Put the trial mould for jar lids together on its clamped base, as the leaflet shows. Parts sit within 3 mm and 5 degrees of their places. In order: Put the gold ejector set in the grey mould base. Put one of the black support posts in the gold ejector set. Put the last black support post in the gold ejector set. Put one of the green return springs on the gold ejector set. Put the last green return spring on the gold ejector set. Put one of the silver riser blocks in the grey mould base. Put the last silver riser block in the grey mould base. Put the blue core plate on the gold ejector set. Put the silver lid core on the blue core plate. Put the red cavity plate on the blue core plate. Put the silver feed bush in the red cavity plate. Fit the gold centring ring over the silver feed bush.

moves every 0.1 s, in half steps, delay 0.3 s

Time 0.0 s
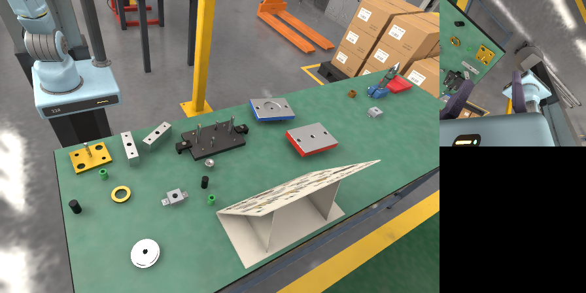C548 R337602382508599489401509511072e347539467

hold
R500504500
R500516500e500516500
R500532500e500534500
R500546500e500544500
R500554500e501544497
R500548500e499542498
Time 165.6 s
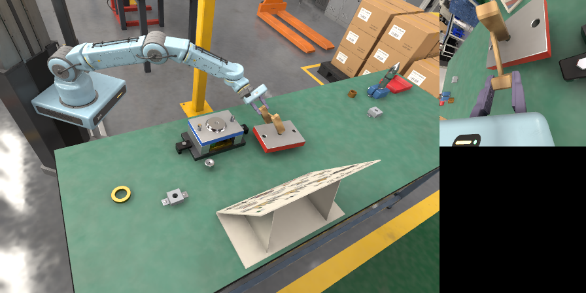C548 R563673455564545438424547455029e451630487

R499492531469490518500
R501496534467488519500
R498496533468488521500
R499494531470490520500
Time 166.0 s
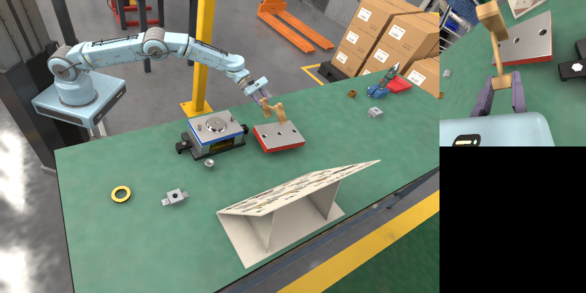C548 R562666460563542434422530445029e450629491

R500494532469490518500
R500498532469490518500
R498498533470490520500
R499498531470490520500
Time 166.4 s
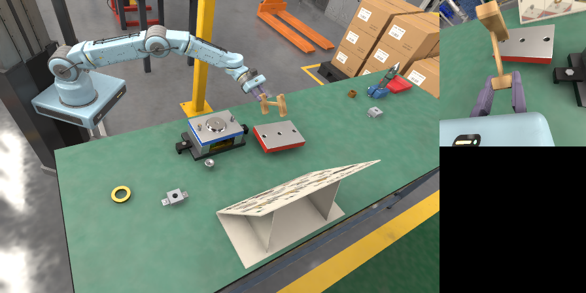C548 R562665467563535430425504434029e451630497

R500500532469490518500
R499502531467490519500
R500504532468490521500
R500504532470490520500
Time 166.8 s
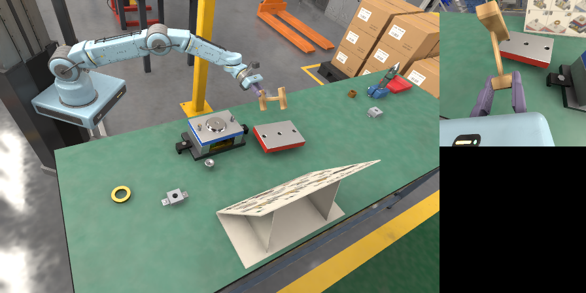C548 R562664474564527428431478431029e450631504

R499506531470490520500
R499506531470488520500
R501508530469488518500
R501508530469490518500
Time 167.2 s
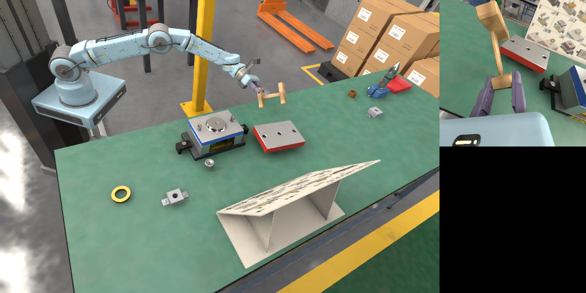C548 R562665481566519427442452434029e450633510

R499510531470490520500
R499512531470490520500
R501512530468490521500e498508513
R501512530470490520500e499508514
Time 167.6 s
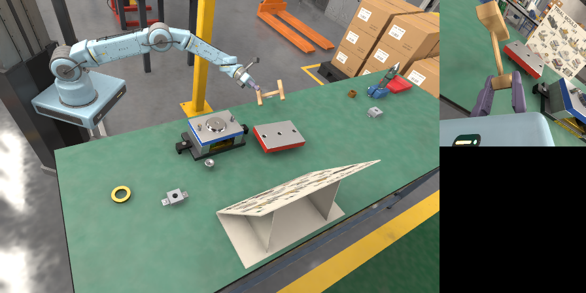C548 R562667487570512429456430444029e449634515

R500510528469490518500
R500512532469490518500
R499512531470490520500
R500514528470490520500
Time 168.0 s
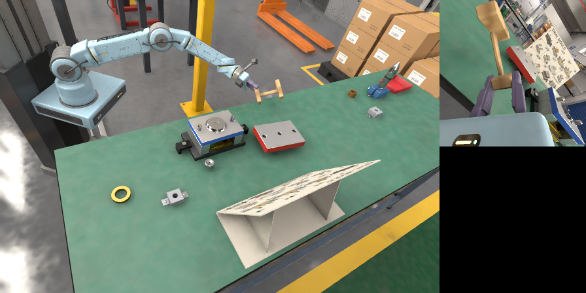C548 R562669494574507433471413459029e449635519

R500520528470490520500
R501532525472490516500
R499542519477492513500
R502544511484494509500
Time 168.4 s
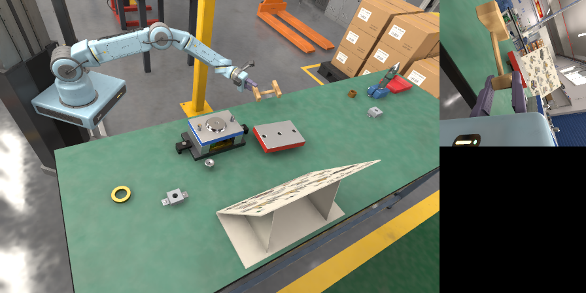C548 R562672500578503437487403480029e448637524

R500540504490496506500
R500526500
hold
hold
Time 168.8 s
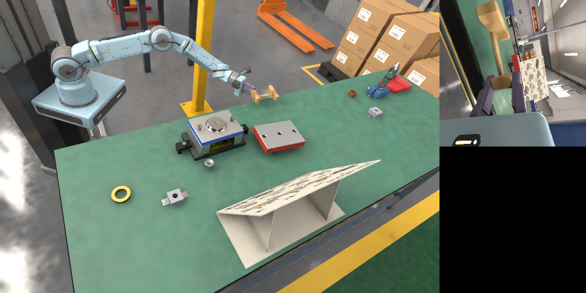C548 R562680504581500442498400497029e448642528

hold
R501502497
R502506496
R502508496
R501508497
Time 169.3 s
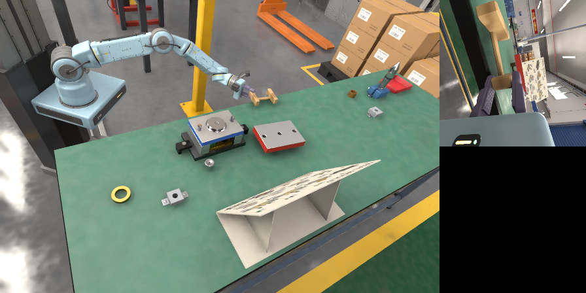C548 R562683504582500443499400499029e448644528

R501506497
R501508497
R499508498
R500508500
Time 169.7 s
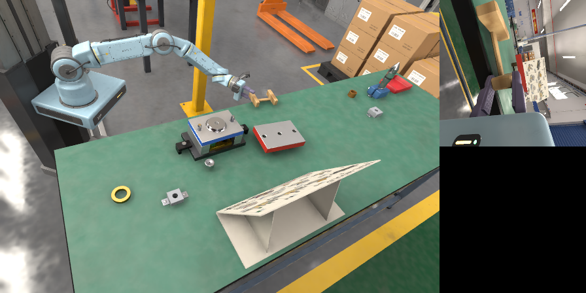C548 R562685504582500443499400499029e449645528

R501506502
R500506500
hold
R500504500501500502500
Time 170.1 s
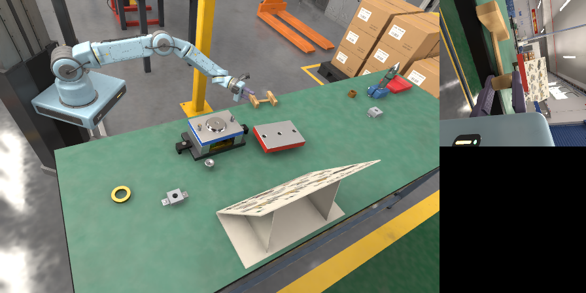C548 R562687504582500443499400499029e449647527

hold
R500500500500500500500
hold
hold
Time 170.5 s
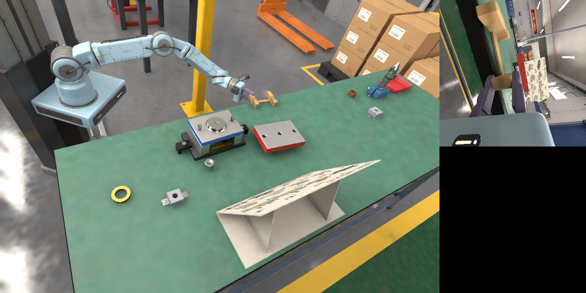C548 R562687504582500443499400499029e449647528

hold
hold
hold
R500500500503500501513
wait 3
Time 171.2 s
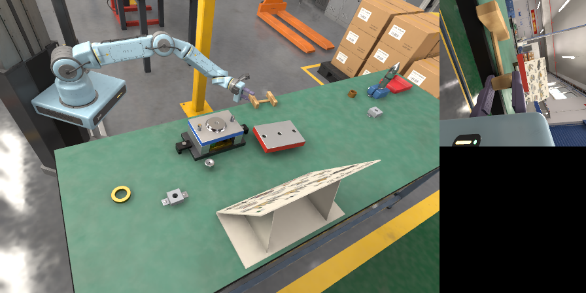C548 R562687504582500443499400499029e449647528

hold
R500498500
R497494502
R484494512
R469496522
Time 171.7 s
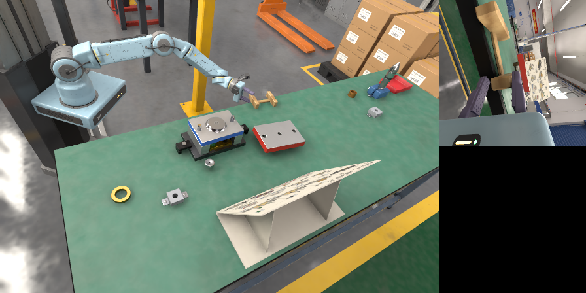C548 R562687504582501443499400498042e449647528

R456494532
R453486531505502497500
R467464523515502489500
R485448511524500482500
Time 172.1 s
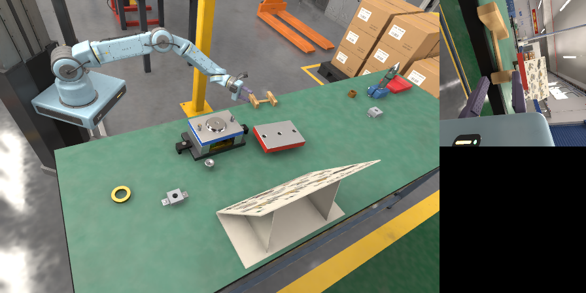C548 R559686506582501443500400498042e447643530

R494440501527500480500
R498436497530500480500
R502436480531500482500e493448467
R508444458533500486506
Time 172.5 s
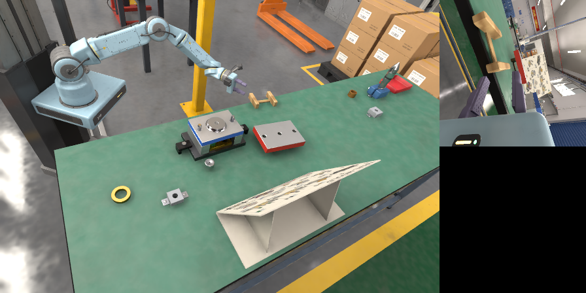C548 R552679511582500443492401488042e442633535

R516468428529498497500
R521492405525496507504
R523506392526498508500
R522510397528500505500
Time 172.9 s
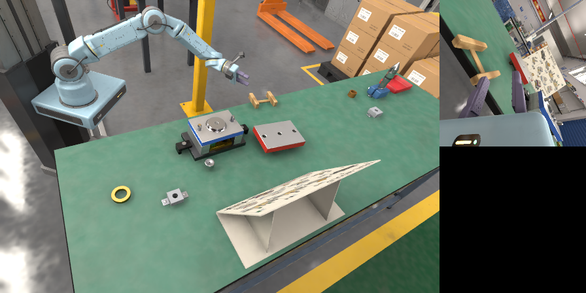C548 R552666507582503443480408466043e440622529

R518510411534502499500
R516508424535502493500
R514506432536504491500e507498432
R514506432537506492500
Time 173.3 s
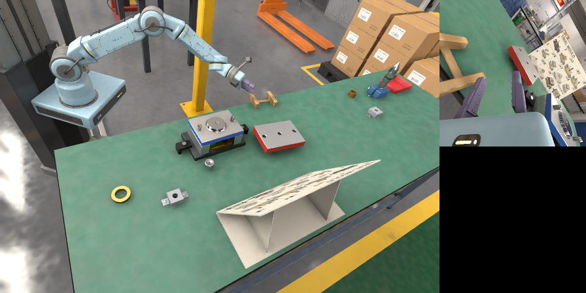C548 R557666485582517446484416448047e443618513

R514506432537508492500
R513508435535508493500
R513508435535508493500
R513506435535510493500
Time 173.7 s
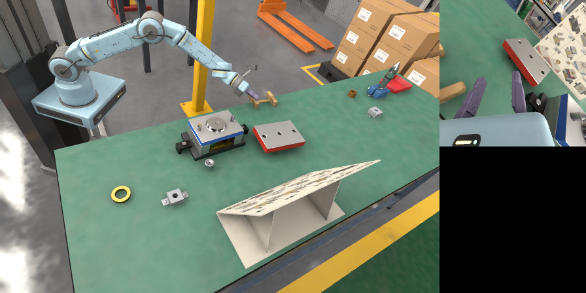C548 R560668469582528449477435428047e445617498

R513506435535512493500
R514506432535512493500
R514506432535512493500
R513508435535512493500
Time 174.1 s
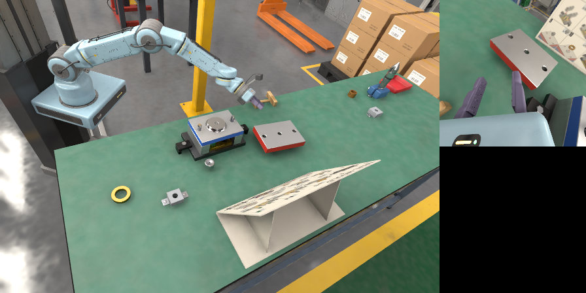C548 R563669455580537452469458415047e447621486

R512508437534512494500
R511510443532512495500
R508522458521508497500
R505528476512504497500
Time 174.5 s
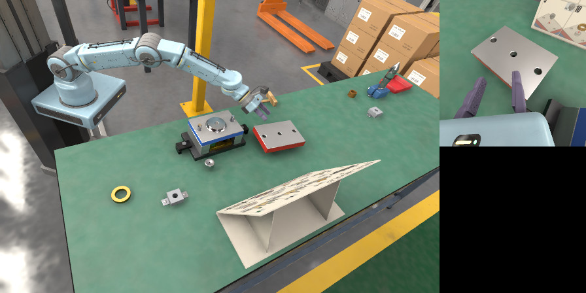C548 R566671441577545456459484410047e448628472

R502520492
hold
hold
R501500502
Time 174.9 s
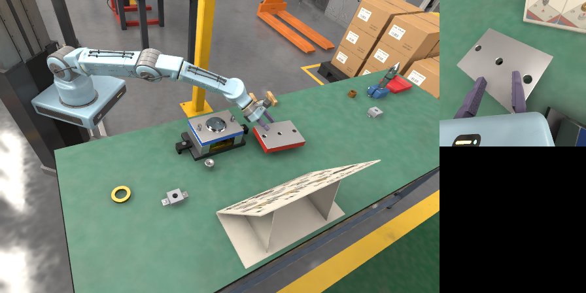C548 R568675431576551459453500412047e449638465

hold
R501502502
R500508500497500502500
R498514501494500501500
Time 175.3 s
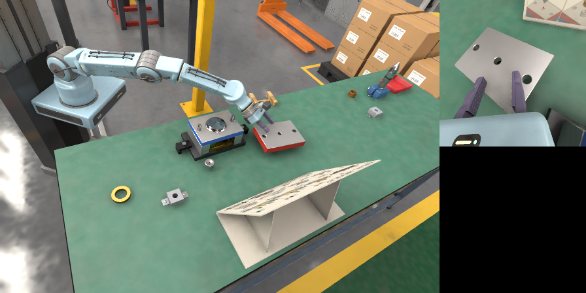C548 R568675431576551460453500412047e449639465

R498518501
R500516500498500501500
R502518499498500501500
R502526499497500502500
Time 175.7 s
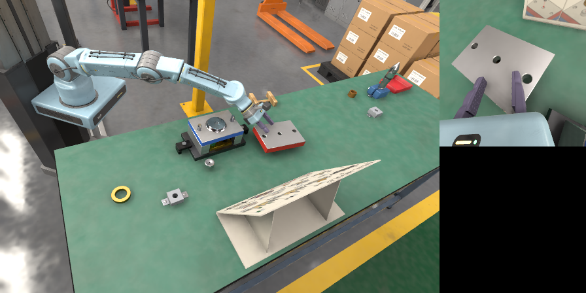C548 R568677431576550458453498412047e450639466

R501532497
R499540498497500506500
R499544498
R501546497
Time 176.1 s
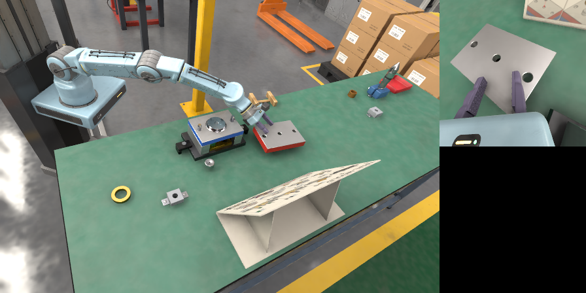C548 R568678432577549458453498412047e450639466

R501548497
hold
hold
R497554511495500512500
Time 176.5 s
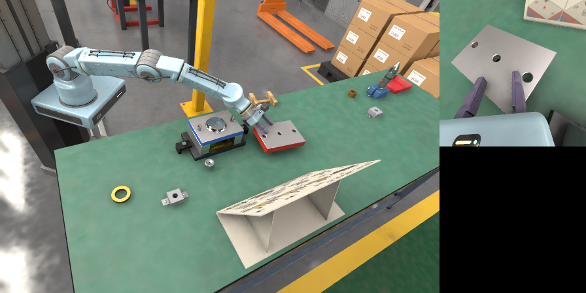C548 R568678432578547459453499412047e450639466

R493558525495498512500
R491560540495494512500
R489560553496492514500e500488516
R489560557497490515500
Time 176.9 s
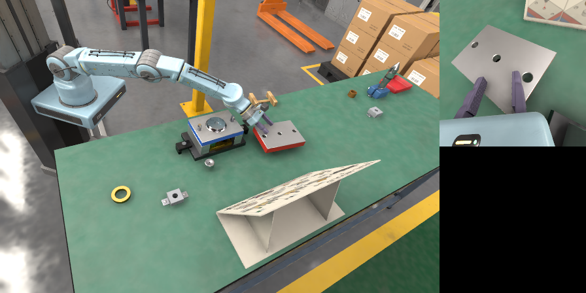C548 R568678432578547458453499412047e450639467

R488560555497490515500
R489560557497490515500
R489560557497488515500
R488560555497488515500
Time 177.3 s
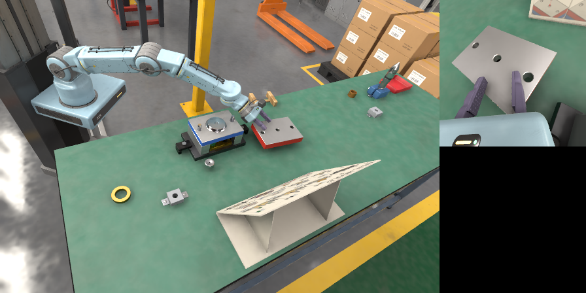C548 R566678438579545460455499411046e449633470

R487560558496488516500
R487560558496488516500
R487560558497488515500
R486560552496490514503
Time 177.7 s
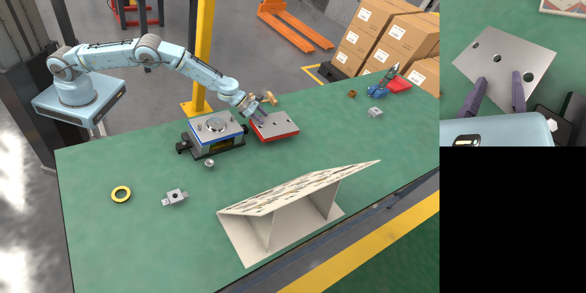C548 R565678447581545463459499409046e448628475

R487558549495490515500
R490550535497490515500
R492540523499492514500
R494528513
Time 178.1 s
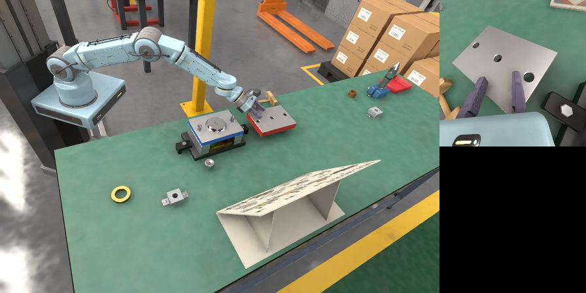C548 R563678455583545466463499407045e447624479

R494518513500496512500
R495506512501496509500
R495496507
R496486505500496504500
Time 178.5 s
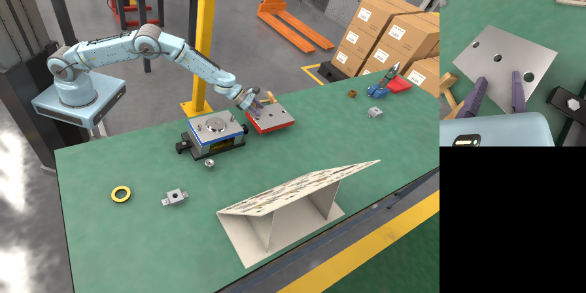C548 R563678458583547469465499406046e446622480

R497478502503498501500
R499488498
R501498502
hold
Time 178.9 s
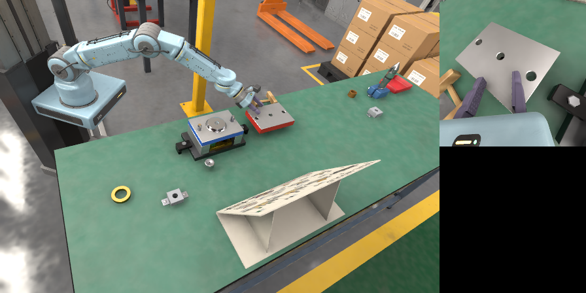C548 R562677460582550471467499406048e445620479

hold
R500480500
R500460500
R499450498
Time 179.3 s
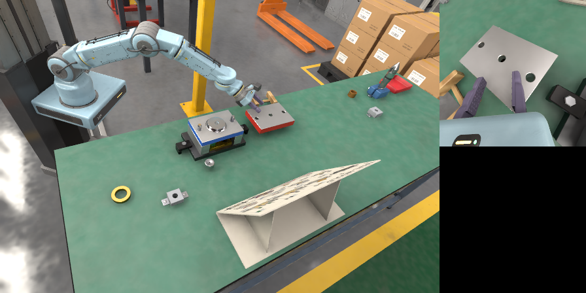C548 R562675460582550471467500406048e445619479

R500460500
R500478500499498503500
hold
R502500499500500500500
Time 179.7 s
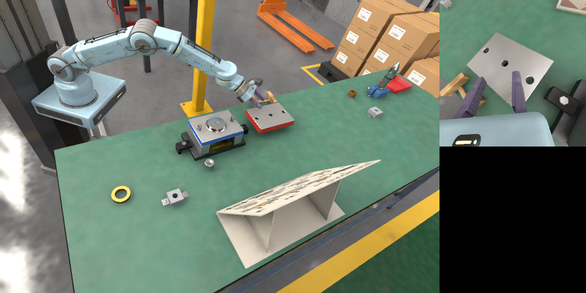C548 R562668460582550471467500406048e443616477

hold
hold
hold
R500502500
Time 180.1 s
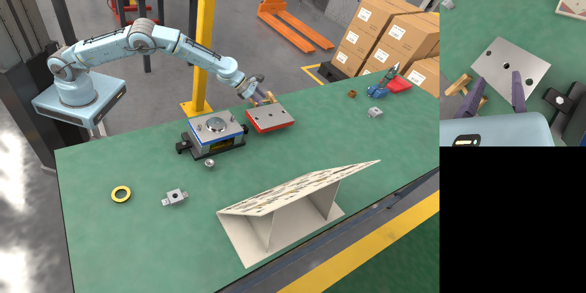C548 R562665460581551472467499405048e442616476

R499502503502500499500
R500504507504498500500
R502504511507498500500
R501508513509498499500
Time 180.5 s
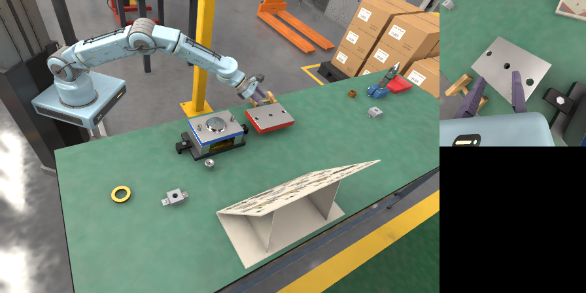C548 R562665460581551472467499405048e443616476

R502508520509498499500
R502508524512496500500e501500506
R503510526513496499500e501500506
R503510529517496497500e502500503
